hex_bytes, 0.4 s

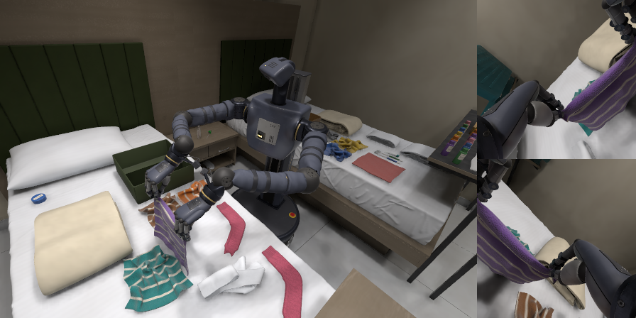R -270 619 634, -20 98 -9, -63 -20 -75, 0, tips 15 39 125, 22 53 127, 7 53 126, -12 47 122, -28 49 110. L -132 618 470, -12 97 -19, 85 20 49, 0, tips 16 -39 125, 22 -51 126, 4 -48 126, -13 -47 122, -27 -49 110. Base. Camera 1437, 4 56 83, 100 -7 0

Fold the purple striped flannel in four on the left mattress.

8287538C68108007FDFFF80080080080080080080080080080080080080080080082E8A88C88027FF802FFF800800800800800800800800800800800800800800800800800800
